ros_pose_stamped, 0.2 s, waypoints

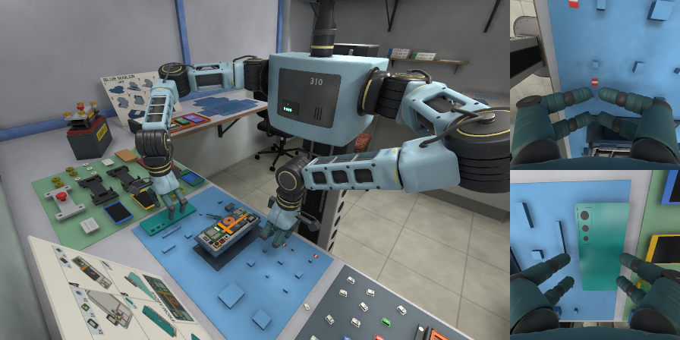R 494 -202 38, -1 1 -100, -1 -100 -1, 61, tips 19 -39 121, 19 38 121, -19 38 121, -19 -38 121. L 345 99 15, 1 -13 -99, 100 8 0, 6, tips 19 11 109, 19 -11 109, -19 -11 109, -19 11 109. Base. Camera 725 354 506, -64 -57 -52, -67 74 0
right_pose: {position: {x: 0.4937, y: -0.2022, z: 0.0385}, orientation: {x: -1.000, y: 0.006, z: 0.004, w: 0.005}}
right_gripper: {position: 0.0610}
right_thumb: {thumb_x: 0.0187, thumb_y: -0.0389, thumb_z: 0.1213}
right_index: {index_x: 0.0186, index_y: 0.0383, index_z: 0.1212}
right_middle: {middle_x: -0.0186, middle_y: 0.0382, middle_z: 0.1212}
right_ring: {ring_x: -0.0186, ring_y: -0.0381, ring_z: 0.1211}
left_pose: {position: {x: 0.3448, y: 0.0988, z: 0.0150}, orientation: {x: 0.676, y: 0.734, z: -0.045, w: 0.050}}
left_gripper: {position: 0.0064}
left_thumb: {thumb_x: 0.0185, thumb_y: 0.0114, thumb_z: 0.1094}
left_index: {index_x: 0.0186, index_y: -0.0112, index_z: 0.1091}
left_middle: {middle_x: -0.0186, middle_y: -0.0109, middle_z: 0.1088}
left_ring: {ring_x: -0.0186, ring_y: 0.0109, ring_z: 0.1091}
base: {forward: 0.0000, left: 0.0000, turn_left: 0.000}

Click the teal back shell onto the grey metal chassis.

right_pose: {position: {x: 0.4989, y: -0.2131, z: 0.0287}, orientation: {x: -1.000, y: 0.006, z: 0.002, w: 0.002}}
right_gripper: {position: 0.0614}
right_thumb: {thumb_x: 0.0187, thumb_y: -0.0390, thumb_z: 0.1213}
right_index: {index_x: 0.0186, index_y: 0.0386, index_z: 0.1212}
right_middle: {middle_x: -0.0186, middle_y: 0.0382, middle_z: 0.1213}
right_ring: {ring_x: -0.0186, ring_y: -0.0391, ring_z: 0.1212}
left_pose: {position: {x: 0.3443, y: 0.0991, z: 0.0148}, orientation: {x: 0.676, y: 0.734, z: -0.045, w: 0.050}}
left_gripper: {position: 0.0061}
left_thumb: {thumb_x: 0.0185, thumb_y: 0.0114, thumb_z: 0.1095}
left_index: {index_x: 0.0186, index_y: -0.0111, index_z: 0.1092}
left_middle: {middle_x: -0.0186, middle_y: -0.0114, middle_z: 0.1090}
left_ring: {ring_x: -0.0186, ring_y: 0.0111, ring_z: 0.1093}
base: {forward: 0.0001, left: -0.0002, turn_left: 0.000}
